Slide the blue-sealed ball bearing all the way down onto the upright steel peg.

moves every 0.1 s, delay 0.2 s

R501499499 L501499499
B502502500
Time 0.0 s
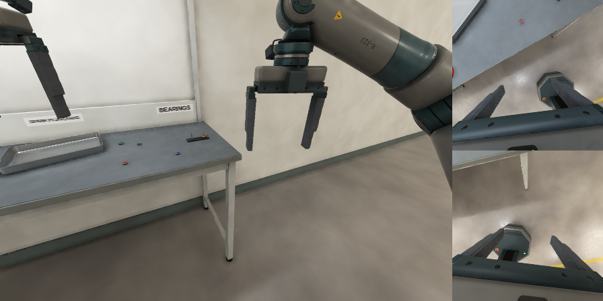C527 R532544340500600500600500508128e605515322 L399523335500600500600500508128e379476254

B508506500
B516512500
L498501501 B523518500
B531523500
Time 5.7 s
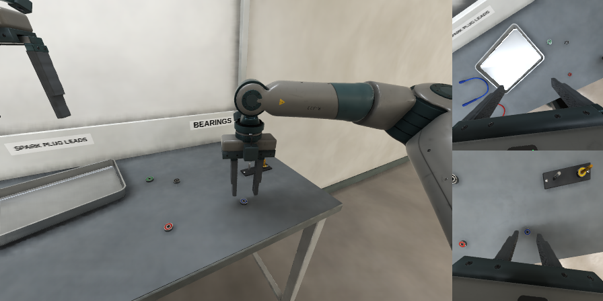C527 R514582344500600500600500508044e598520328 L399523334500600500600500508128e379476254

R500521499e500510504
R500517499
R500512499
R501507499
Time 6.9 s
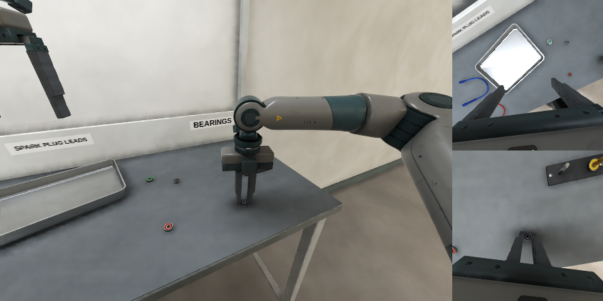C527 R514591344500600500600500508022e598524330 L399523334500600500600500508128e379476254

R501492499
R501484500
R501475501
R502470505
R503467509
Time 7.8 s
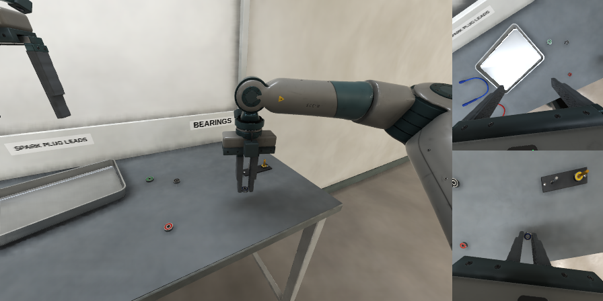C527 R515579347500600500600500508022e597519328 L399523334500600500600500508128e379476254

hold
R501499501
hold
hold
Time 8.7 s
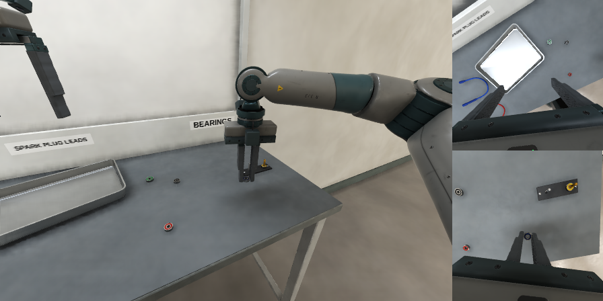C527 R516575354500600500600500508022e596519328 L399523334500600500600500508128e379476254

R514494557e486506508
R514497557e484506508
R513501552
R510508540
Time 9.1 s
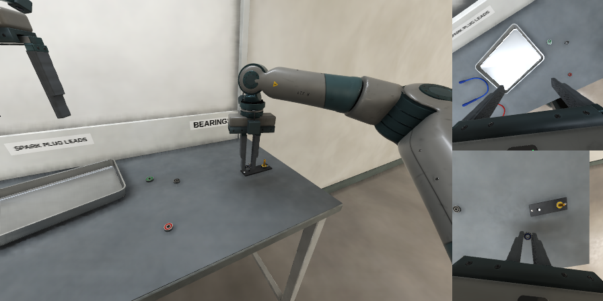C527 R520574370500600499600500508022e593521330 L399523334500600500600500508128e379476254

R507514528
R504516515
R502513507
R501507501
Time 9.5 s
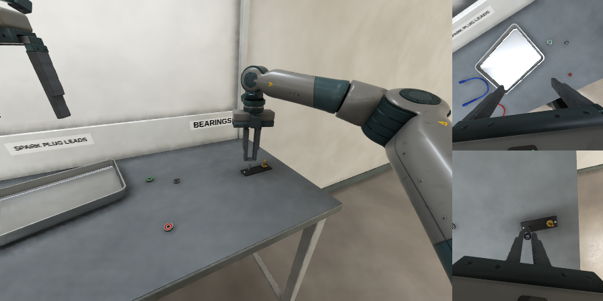C527 R523577383500600499600500508022e589524332 L399523334500600500600500508128e379476254

hold
hold
hold
hold
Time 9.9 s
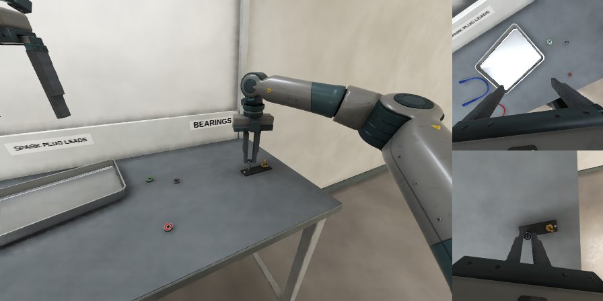C527 R523580384500600500600500508022e590525333 L399523334500600500600500508128e379476254

R501500499
R501502499
R501504499
R501505499
R501506499
R501506499
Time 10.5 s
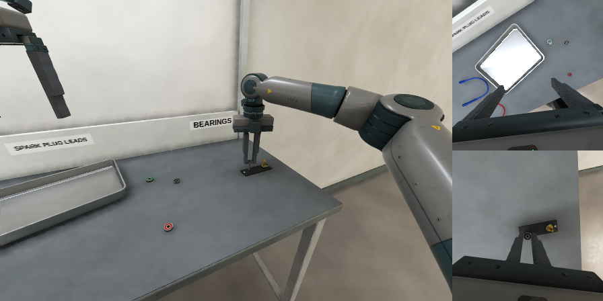C527 R523580384500600500600500508022e590526333 L399523334500600500600500508128e379476254

R501507499
R501506499
R501506499
R501506499
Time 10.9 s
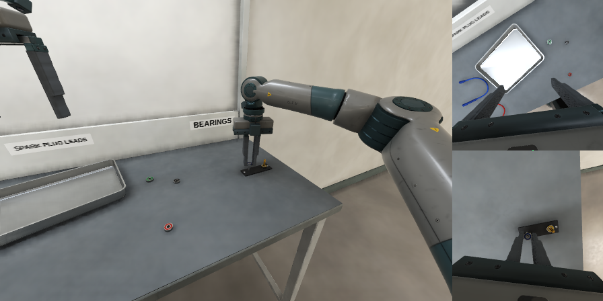C527 R523583384500600500600500508022e590527333 L399523334500600500600500508128e379476254

R500507499
R500507499
R500507499
R501507499
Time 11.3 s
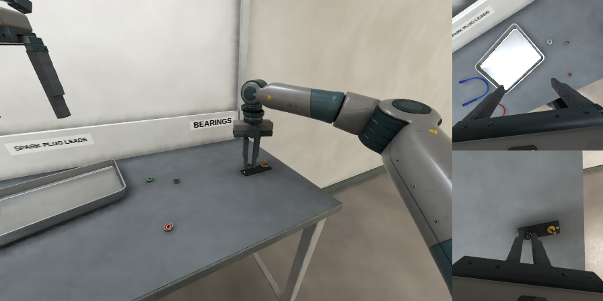C527 R523585384500600500600500508022e591528333 L399523334500600500600500508128e379476254

R501507499
R501507499
R501506499
R501506499
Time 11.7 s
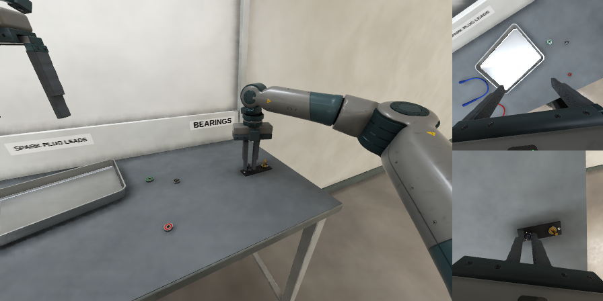C527 R523588384500600500600500508022e591530334 L399523334500600500600500508128e379476254

hold
hold
hold
R500501499500500500514
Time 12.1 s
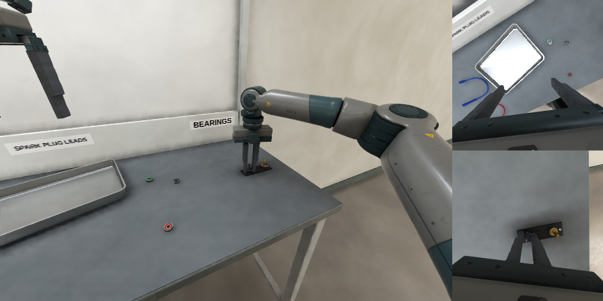C527 R523589384500600500600500508022e592530334 L399523334500600500600500508128e379476254

hold
hold
hold
R501495499500500501510
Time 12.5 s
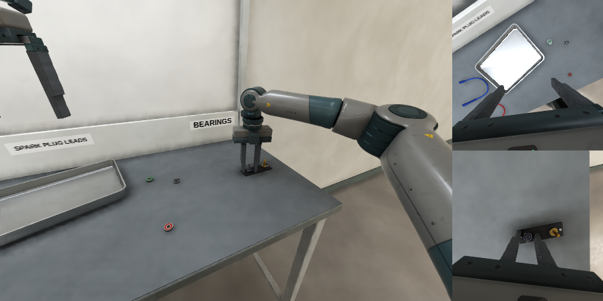C527 R523590384500600500600500508036e591531334 L399523334500600500600500508128e379476254

R501489499
R501478499
R501466499
R500455499e489475495
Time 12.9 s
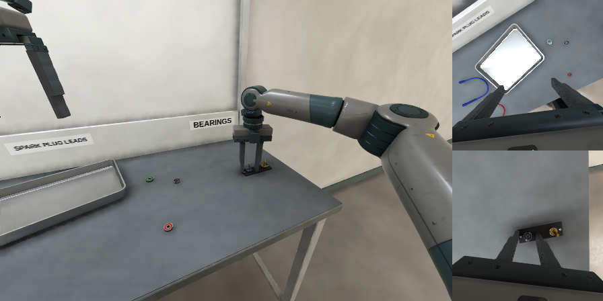C527 R523587384499600500600501508046e592530333 L399523334500600500600500508128e379476254

R500448499e486473495
R500447499e485473494
R501453499
R501462499
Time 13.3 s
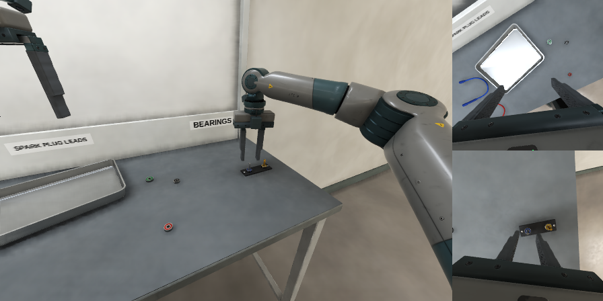C527 R523572384499600500600501508046e589521332 L399523334500600500600500508128e379476254

R501472499
R501482499
R501490499
hold
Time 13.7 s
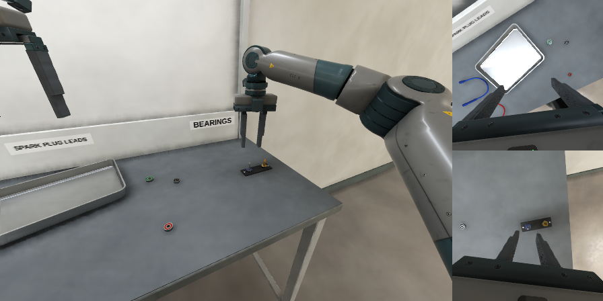C527 R523562384499600500600501508046e586516330 L399523334500600500600500508128e379476254

hold
hold
hold
hold
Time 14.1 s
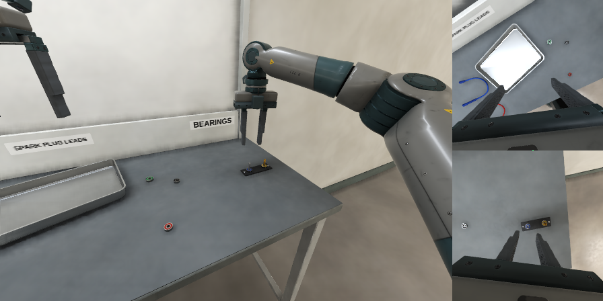C527 R523561384499600500600501508046e586516330 L399523334500600500600500508128e379476254

hold
hold
hold
hold
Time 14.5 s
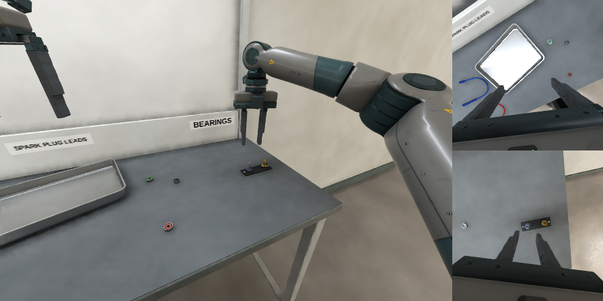C527 R523561384499600500600501508046e586516330 L399523334500600500600500508128e379476254

hold
hold
hold
hold
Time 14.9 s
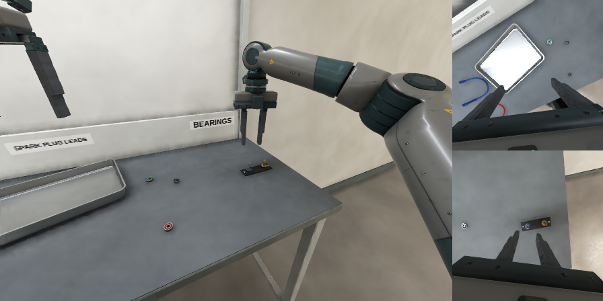C527 R523561384499600500600501508046e586516330 L399523334500600500600500508128e379476254

done
